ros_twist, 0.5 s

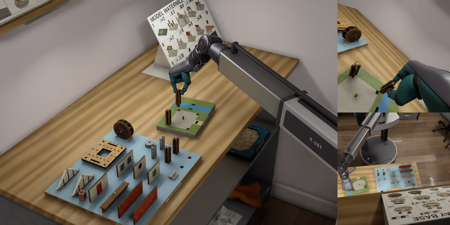R 700 -547 949, 0 2 -100, 98 -17 0, 0, tips 15 36 122, 16 62 122, 7 33 70, -8 29 64, -17 31 57. Base. Camera 336 1048 1954, 20 -80 -56, -97 -24 -2

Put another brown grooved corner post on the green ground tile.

twist: {linear: {x: 0.000, y: 0.001, z: -0.013}, angular: {x: -0.01, y: 0.00, z: 0.00}}
gripper: {position: 0.000}
thumb: {thumb_x: 0.000, thumb_y: 0.000, thumb_z: 0.000}
index: {index_x: 0.000, index_y: 0.000, index_z: 0.000}
middle: {middle_x: 0.000, middle_y: 0.000, middle_z: 0.000}
ring: {ring_x: 0.000, ring_y: 0.000, ring_z: 0.000}
little: {little_x: 0.000, little_y: 0.000, little_z: 0.000}
cmd_vel: {linear: {x: 0.000, y: 0.000}, angular: {z: 0.000}}
